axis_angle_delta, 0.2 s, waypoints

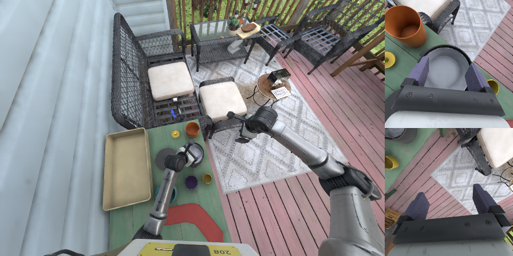R 471 -234 285, 14 8 -99, 96 -27 11, 94. L 397 2 126, 50 -51 -71, -71 -70 0, 79. Base. Camera 219 2 874, 40 1 -91, 4 -100 0

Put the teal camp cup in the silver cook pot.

right position: 0.0 0.0 0.0
left position: -3.0 1.8 2.5; rotation: 0.00 0.00 1.00 2.5; gripper: 5.4
base: 0.0 0.0 0.0
